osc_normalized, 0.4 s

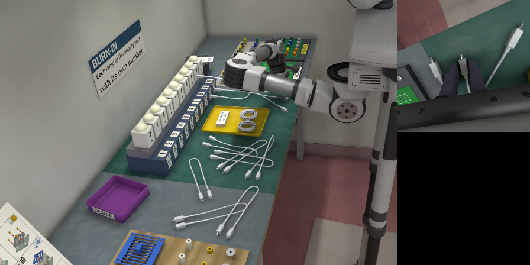R 507 -362 16, -17 3 -98, 14 99 1, 20. Base. Camera 209 1192 926, 35 -75 -56, -93 -34 -13

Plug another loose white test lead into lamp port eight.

[0.000, -0.001, -0.011, 0.000, 0.000, 0.000, 1.00, 0.000, 0.000, 0.000]
